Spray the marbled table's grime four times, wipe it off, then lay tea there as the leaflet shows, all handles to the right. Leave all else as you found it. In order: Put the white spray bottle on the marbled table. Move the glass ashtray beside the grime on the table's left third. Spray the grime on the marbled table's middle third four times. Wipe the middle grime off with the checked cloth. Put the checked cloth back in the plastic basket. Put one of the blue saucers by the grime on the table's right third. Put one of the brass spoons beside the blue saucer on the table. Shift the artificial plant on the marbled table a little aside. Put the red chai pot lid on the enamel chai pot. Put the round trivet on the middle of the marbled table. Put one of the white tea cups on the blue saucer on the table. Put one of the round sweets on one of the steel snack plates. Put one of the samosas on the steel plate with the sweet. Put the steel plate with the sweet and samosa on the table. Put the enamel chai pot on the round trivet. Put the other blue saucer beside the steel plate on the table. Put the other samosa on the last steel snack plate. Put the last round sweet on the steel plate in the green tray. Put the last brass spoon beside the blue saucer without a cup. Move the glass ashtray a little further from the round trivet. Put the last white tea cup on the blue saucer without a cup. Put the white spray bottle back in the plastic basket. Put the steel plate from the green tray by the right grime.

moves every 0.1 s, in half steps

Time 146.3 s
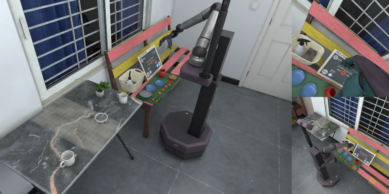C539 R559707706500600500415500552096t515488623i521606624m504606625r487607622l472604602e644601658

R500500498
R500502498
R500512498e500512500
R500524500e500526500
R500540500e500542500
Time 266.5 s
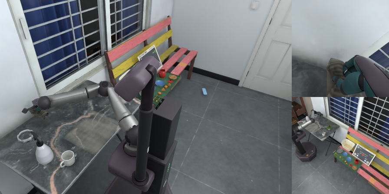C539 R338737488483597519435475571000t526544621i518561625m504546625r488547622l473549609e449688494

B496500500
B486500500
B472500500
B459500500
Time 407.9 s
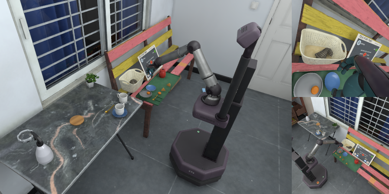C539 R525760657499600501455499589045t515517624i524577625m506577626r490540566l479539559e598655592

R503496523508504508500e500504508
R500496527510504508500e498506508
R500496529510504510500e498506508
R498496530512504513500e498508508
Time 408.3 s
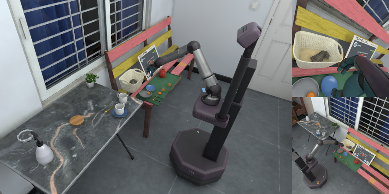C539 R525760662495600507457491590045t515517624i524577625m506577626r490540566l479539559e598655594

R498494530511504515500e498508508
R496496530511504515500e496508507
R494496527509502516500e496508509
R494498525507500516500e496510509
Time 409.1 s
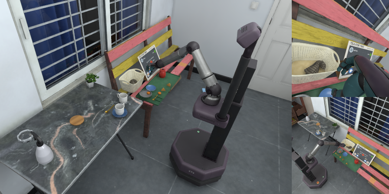C539 R523760670480597515461478589045t515517624i524577625m506577626r490540566l479539559e598658596

R497518503493494515500e497512514
R502524498489494512500e499512514
R506530493488494510500e499512514
R512534490484496507500e499512514
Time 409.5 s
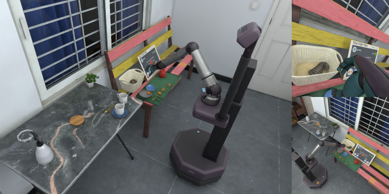C539 R522764670471595509459479589045t515517624i524577625m506577626r490540566l479539559e597660598

R519538490483498502500e499512514
R527542488480500500500e499514514
R534546487479502495500e499514514
R541550489479504493500
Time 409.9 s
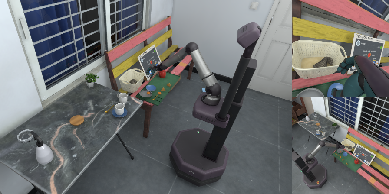C539 R525770668471596499459488590045t515517624i524577625m506577626r490540566l479539559e597661601

R547550492480506489500
R554550495480508487500e499514512
R558550498483512484500e499514512
R567548504485514482500e501514515
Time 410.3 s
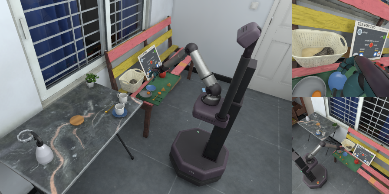C539 R532778666476597490461500592045t515517624i524577625m506577626r490540566l479539559e597663602

R574548508488518479500e501514515
R577546513490520479500e501514515
R570538517496520481500e499512512
R569532521498520481500e499512512
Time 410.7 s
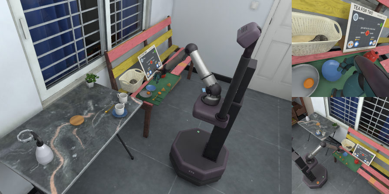C539 R544785668485598486471509595045t515517624i524577625m506577626r490540566l479539559e598665605

R567528523502520482500e500512510
R562522526503520484500e500512510
R558518527507518485500e500510508
R553514528509518488500e498510508
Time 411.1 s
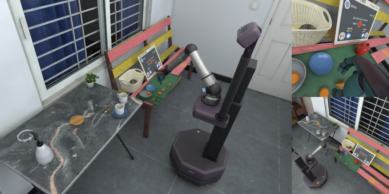C539 R554789672493599489482510598045t515517624i524577625m506577626r490540566l479539559e598667606

R547510527508516490500e498510508
R543508526510514492500e499508506
R538504525510512492500e499508506
R534504522510510494500e499508506
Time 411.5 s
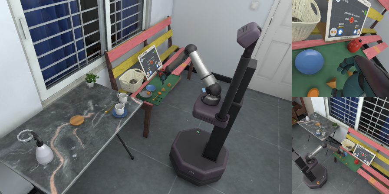C539 R561791676497600494491506599045t515517624i524577625m506577626r490540566l479539559e598668607

R528502521509508496500e499508506
R523500517509508498500e501506504
R517498514507506497500
R514498511
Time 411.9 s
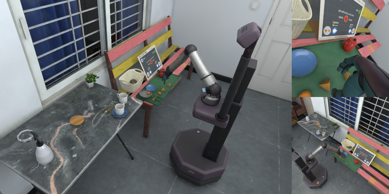C539 R565792680499600498495502600045t515517624i524577625m506577626r490540566l479539559e598669608

R509498506504502499500
hold
hold
hold
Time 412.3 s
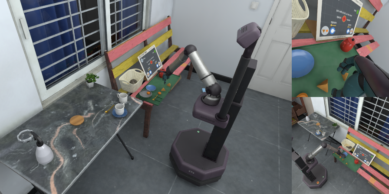C539 R566792681500600500496500600045t515517624i524577625m506577626r490540566l479539559e597669607

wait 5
R500498498
hold
hold
R500522498t500494500i500506500m500506500
R500546498e477534511
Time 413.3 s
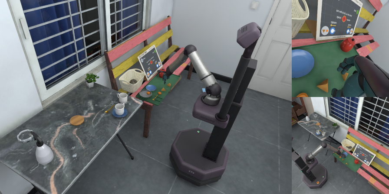C539 R566792680500600500496500600046t515517624i524577625m506577626r490540566l479539559e597669607

R500580498498502500500e458560513
R502598498e445578510
R502602498e439586505
R500590498e447580501
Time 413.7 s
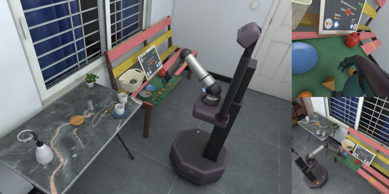C539 R566806680500600499497501600057t515511624i524583625m506583626r490540566l479539559e589680609

R500572498e461566502
R500554498
R500532498
hold
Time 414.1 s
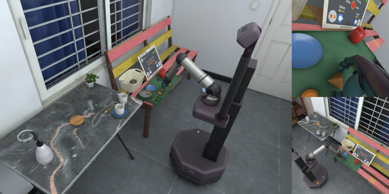C539 R566815680500600499497501600057t515511624i524583625m506583626r490540566l479539559e584688609

hold
hold
hold
Rt500506500i500495500m500495500
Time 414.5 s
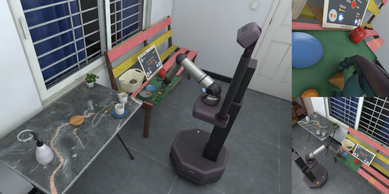C539 R566816680500600499497501600057t515511624i524583625m506583626r490540566l479539559e584689609

hold
Rt500506500i500495500m500495500
Rt500504500i500495500m500494500
Rt500504500i500495500m500494500
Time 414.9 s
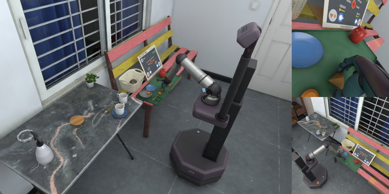C539 R566817680500600499497501600043t515518624i524576625m506576626r490540566l479539559e584689609

Rt500504500i500495500m500494500
Rt500504500i500495500m500494500
Rt500504500i500495500m500494500
Rt500504500i500495500m500494500
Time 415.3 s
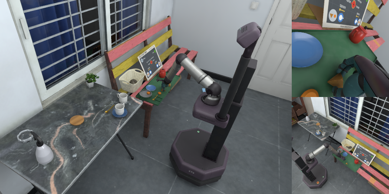C539 R566816680500600499497501600033t515522624i524571625m506569626r490540566l479539559e584689609

Rt500504500i500495500m500494500
Rt500500499i499495500m500494500
Ri499494500m500493499
Ri499494500m500493499
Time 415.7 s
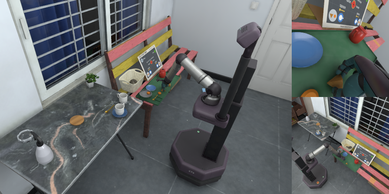C539 R566816680500600499497501600030t515520624i524566626m506563626r490540566l479539559e584689609

Rt500501500i500496500m500493499
Rt500501500i500500499m500493499
Rm500493499
Rt500504500i500498500m500498499
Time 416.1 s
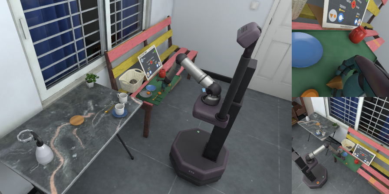C539 R566816680500600499497501600030t515517624i524565625m506559627r490540566l479539559e584689609

Rt500509499i499495499m500497498r500500499l500500499
Rt501513498i499493499m500495497r500500497l501500497
hold
Rt500509499i499496499m500495498r500500497l501501497
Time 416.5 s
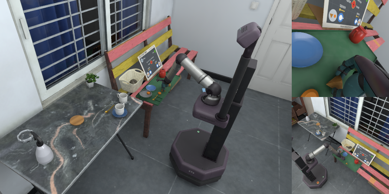C539 R566816680500600499497501600028t515518624i524563626m506560626r490540564l479539557e584689609

R500488500r500500497l501500497
R500474500l500500498
R500444500500502500500m500496498r500501497l500501498
R497422495500506500500
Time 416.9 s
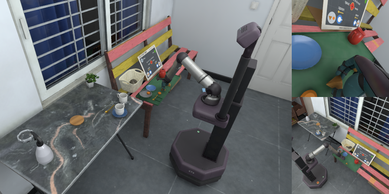C539 R566813680500600499497501600028t515518625i524563626m506560626r490540561l479539554e585686609

R467420481500514500500
R431436460500518500500
R402460444500522500500r499501499
R385476436500522500500
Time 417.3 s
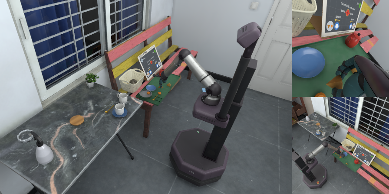C539 R556802675500600500507500600028t515518625i524563626m506560626r490541559l479540554e588678607

R380488433498522500500e462520475
R380494433498522500500e458530477
R380498433498520500500t500510499i499495499m500495498r500501499l500501499e454540476
R378500430500520500500t500511499e449548472
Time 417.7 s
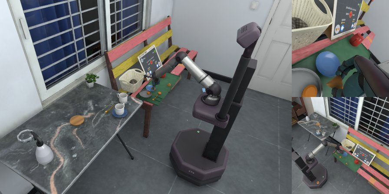C539 R536801665500600500519500598028t515518625i524563626m506560626r490542558l478541553e581682602

R380502433500520500500i499494499r500501498l500501498
R383502436500520500500t500510499i499495499r500501498
R400502443500516500500t500510498i499494498
R420502454500514500500t501511498
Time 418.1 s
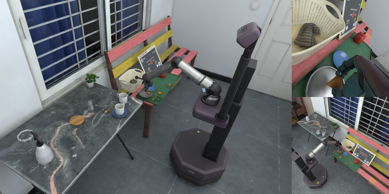C539 R519802655500600500529500596028t515519625i524563626m506560626r490543557l478542551e573690598

R449500470
R475500484t501509499i499495499
Rt500508499i499496499m500496498
Rr500500501l500499501
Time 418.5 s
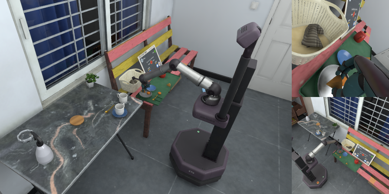C539 R514802653500600500532500595028t515519625i524563626m507560626r490543557l478542551e570695595

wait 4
R502498502
hold
hold
hold
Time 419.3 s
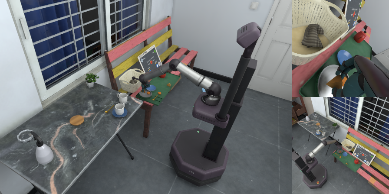C539 R514802653500600500531500595028t515518625i524563626m507560626r490542558l478541552e570695595

R504514501
R503532503
R503544503
R503544503
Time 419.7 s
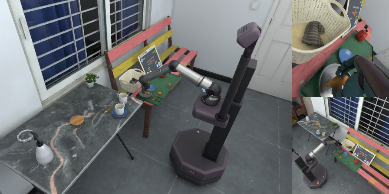C539 R514806653500600500531500595028t515518625i524563626m507560626r490542558l478541552e569698596

R502538500502500502500
R502530500
hold
R502508500
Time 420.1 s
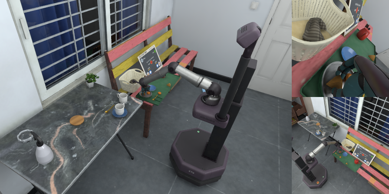C539 R514811653500600500531500595028t515518625i524563626m507560626r490542558l478541552e568702595

R502502500500500500500
hold
hold
hold
Rt500504499i500498499m500498499
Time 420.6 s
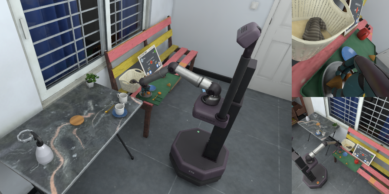C539 R514812653500600500531500595028t515518625i524563626m507560626r490542558l478541552e568702595

Rt499500500i500499500m500499500
Rt500498500i500502500m500502500
Rt500496500i500505500m500505500
Rt500491499i500515499m500517499r500500502l500500502
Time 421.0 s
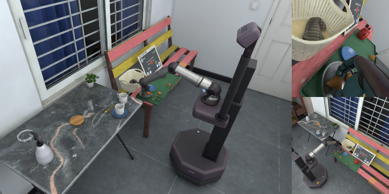C539 R514812653500600500531500595034t515515625i524567626m506563626r490542558l478541552e568702595

Rt500490500i500519499m500520499r500500503l500500503
Rt500497500i499513499m500517499r500498506l500499503
Rt500503500i499504500m500507500l500500503
Rm500501500r500499502
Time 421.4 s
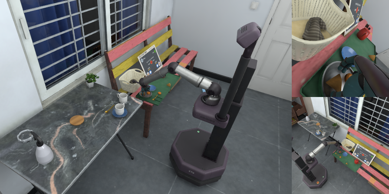C539 R514812653500600500531500595057t515510624i524582625m507582625r490541563l478540556e568702595

Rr500500502l501500502
R500484500r500500502
R500460500e511472505
R502436498500494500500r500500502l500500501
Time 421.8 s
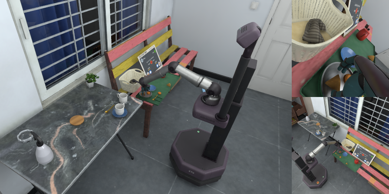C539 R514809653500600500531500595053t515513624i523581625m507581625r490541565l478540558e569701595

R506424499500484500500
R510434500500470500500
R514454501500460500500l500499501
R516476500500454500500
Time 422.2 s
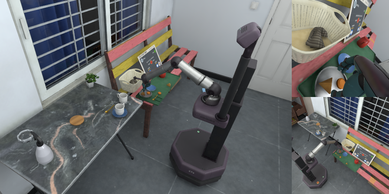C539 R515799653500600500516500599053t515513624i523581625m507581625r490541566l478540559e572689596

R516488500500452500500
R516494500500454500500l501500501
R513496499500462500500
R511496498500472500500l501500500
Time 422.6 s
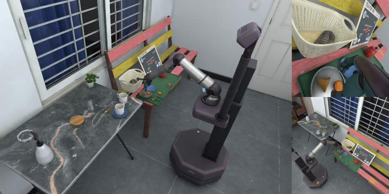C539 R517799653500600500494500600053t515513624i523581625m507581625r490541566l479539560e575683596

hold
hold
hold
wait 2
Rt500499500i500502500
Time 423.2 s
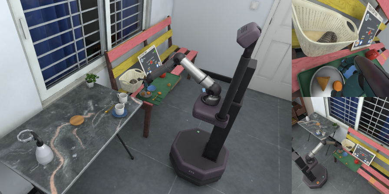C539 R518798653500600500488500599053t515513624i523581625m507581625r490541566l479539559e576681596

Rt500487501i500515498m500508500r500499505l500500501
Rt500469496i499532492m499524496r498509528l500499515
Rt500458486i498540485m498540488r496543547l497519540
Rt500465483i498534484m498539485r494580536l492561540
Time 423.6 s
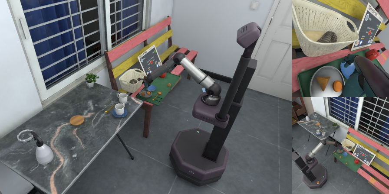C539 R518798653500600500488500599096t515478618i522616615m505611619r487561607l478544589e576681596

Rt499479485m498524488r496574514l488583511
Rt500492493i499509494m499513492r502551492l493565488
Rt500497496r503520491l498532480
Rm500503498r503510494l501510489
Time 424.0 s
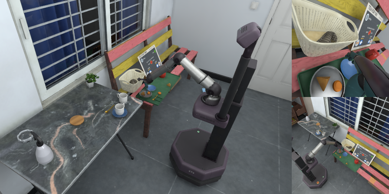C539 R518798653500600500488500599096t515464607i521630607m504630608r487628607l469622587e576681596

R502512500t500501500i500499501m500499501r501501500l501502498
R502536500t500504503i500497502e492530510
R502562500t500501501i500499501m500499500
R500580500t500503503i500498501m500499500
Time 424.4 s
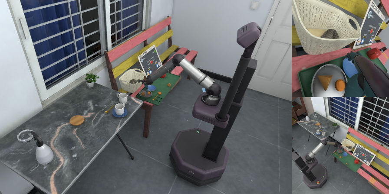C539 R518803653500600500488500599096t515466608i521628608m504629609r488628607l470623586e575685597

R500580500t500501502i500498502m500498502
R500570498t500501501i500499501m500500501
R502548498t500504503i500497502m500498502
R502528498t500501500i501500500m500499500
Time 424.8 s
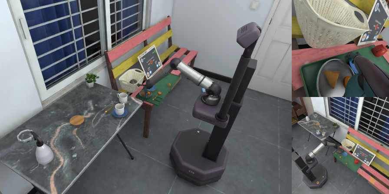C539 R518815653500600500488500599096t515469611i521626610m504627611r488628607l470622587e572694597

Rt500504502i500498501
Rt500499499i500501499
Rt500502502i500499501m500499501
Rt500505503i500498501m500498501
Rt500506504i500497502
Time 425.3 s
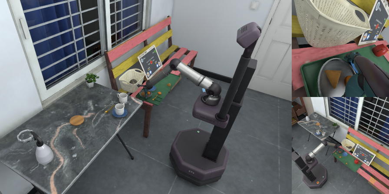C539 R518816653500600500488500599096t515471612i521625610m504626611r488628607l470622587e571695597

Rt500500502i500492507m500492508r500489508l502490509
Rt500494497i500492508m500490509r500488509l502489510
Ri500491508m500490509r500488509l502490509
Ri500494504m500488507r500489507l500491507
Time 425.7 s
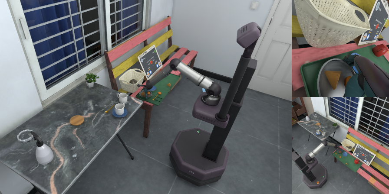C539 R518816653500600500488500599096t515468611i521616619m504615621r488615617l472612597e571695597

Rt500505503i500497501m500499499r500495503l500497503
Rt500508505i500497500m500501498
hold
Rt500505502i500495502m500499500r500499501l500498501
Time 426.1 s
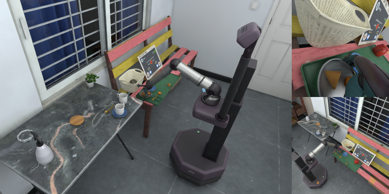C539 R518816653500600500488500599096t516474615i521616618m504616619r488612619l472609599e571695597

Ri500493503m500497501r500499500
Rt499503502i500492504m500496502r500498501
Rt498504502i500491504m500496502r500497501
Ri499490504m500495502
hold
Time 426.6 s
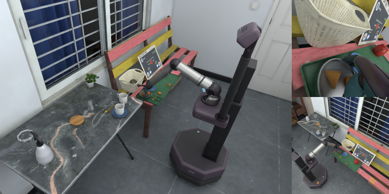C539 R518816653500600500488500599096t516475616i522616619m504616620r488612619l472607600e571695597

Ri499488504r500496501
hold
Rt497503501i500490504r501496501
hold
R500492500
R500480500i499487505r501497501
R500454500500498500500
R500420500500496500500
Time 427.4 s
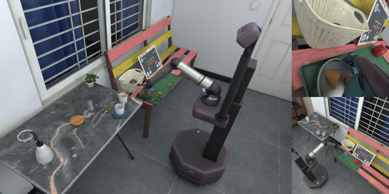C539 R518814653500600500487500599096t516476616i522616619m504616620r488612619l472607600e572693597

R499392494500494502500i499489504e535418499
R494374480500490500500e542406493
R487372458500488500500e541404480
R478378434500486500500e534408466
